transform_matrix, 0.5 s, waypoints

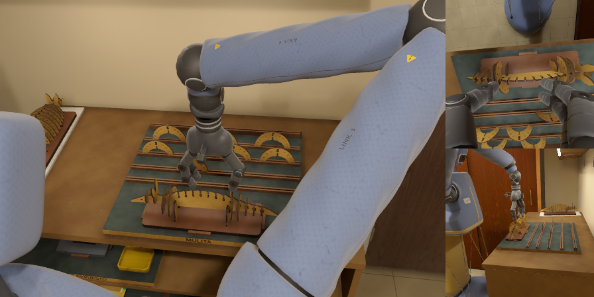R 595 -145 152, 0 0 -100, 15 99 0, 81, tips 0 -52 177, 15 51 178, -15 51 178. Base. Camera -147 -307 905, 75 13 -65, 14 -99 -4
matrix: -0.989 0.148 0.000 0.595 0.148 0.989 -0.004 -0.145 -0.001 -0.004 -1.000 0.152; gripper: 0.081; thumb: 0.000 -0.052 0.177; index: 0.015 0.051 0.178; middle: -0.015 0.051 0.178
base: 0.000 0.000 0.000

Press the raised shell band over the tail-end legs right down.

matrix: -0.990 0.139 -0.001 0.595 0.139 0.987 -0.087 -0.144 -0.011 -0.086 -0.996 0.149; gripper: 0.083; thumb: 0.000 -0.054 0.177; index: 0.015 0.052 0.178; middle: -0.015 0.053 0.178
